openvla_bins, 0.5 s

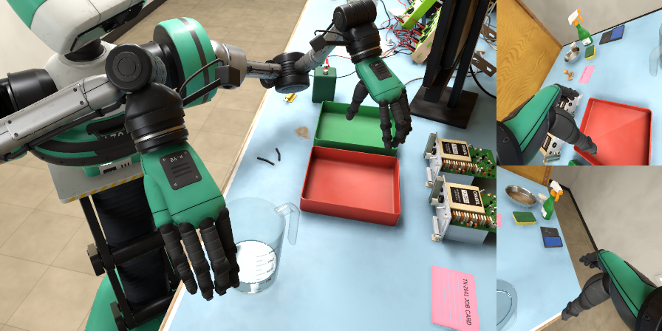R -52 99 506, 1 78 63, 51 54 -67, 96, tips 15 -12 123, 21 106 124, 4 106 125, -13 107 122, -28 104 102. L 247 -75 834, 1 78 63, -51 -54 67, 96, tips 15 12 123, 21 -106 124, 4 -106 125, -13 -107 122, -28 -104 102. Camera 1557, -1 -78 -63

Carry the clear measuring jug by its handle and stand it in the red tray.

127 120 122 128 128 128 255 128 128 128 128 128 128 128 128 128 128 128 128 128 128 128 128 129 129 128 128 128 255 128 128 128 128 128 128 128 128 128 128 128 128 128 128 128
